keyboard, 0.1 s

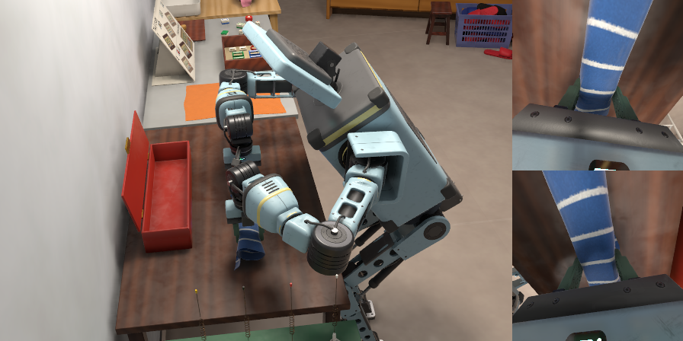R -93 1091 1447, 1 100 0, -100 1 -7, 54. L -74 1091 1194, 2 100 0, 100 -2 7, 54. Base. Camera 1154, -3 59 81, 100 5 0

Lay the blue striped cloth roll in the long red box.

R> a10 r13 w14 x8 L> a10 r13 w13 x9
